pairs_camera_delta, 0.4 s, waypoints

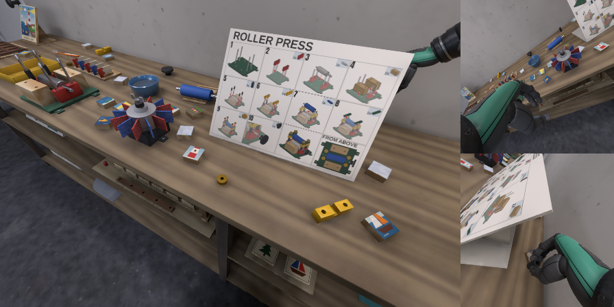R 414 -159 531, -2 70 72, -70 -52 49, 8, tips 15 34 124, 24 55 125, 6 59 125, -10 40 59, -21 40 54. L -499 -101 295, -2 71 71, -32 67 -67, 28, tips 15 -26 124, 24 -68 125, 6 -69 126, -10 -40 66, -21 -39 60. Base. Head -7 36. Camera 393, 2 -70 -71

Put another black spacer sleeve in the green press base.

R: position x=-14 y=-78 z=-91 rotation rx=+0.0 ry=-0.7 rz=+0.0 grip=-8 thumb thumb_x=+2 thumb_y=+12 thumb_z=-4 index index_x=-2 index_y=-6 index_z=-2 middle middle_x=+0 middle_y=-5 middle_z=-2 ring ring_x=+0 ring_y=+2 ring_z=-3 little little_x=+0 little_y=+2 little_z=-3 | L: position x=+0 y=+0 z=+0 grip=+1 thumb thumb_x=+0 thumb_y=+0 thumb_z=+0 middle middle_x=+0 middle_y=+0 middle_z=+0 ring ring_x=+0 ring_y=+0 ring_z=+0 little little_x=+0 little_y=+0 little_z=+0 | base forward=+0 left=+0 turn_left=+0.0 | head pan=-0.1 tilt=+0.0
